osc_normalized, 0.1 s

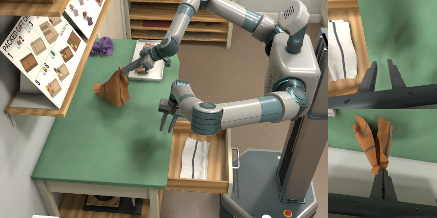R 805 -32 1036, 83 1 -56, -1 100 0, 2. L 592 174 862, 26 1 -97, 97 0 26, 30. Base. Camera 460 1440 2195, 8 -72 -69, -100 -9 -2

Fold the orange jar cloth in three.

[0.000, 0.000, 0.000, 0.000, 0.000, 0.000, 0.94, 0.000, 0.000, 0.000, 0.000, 0.000, 0.000, 0.53, -0.117, 0.143, 0.001]
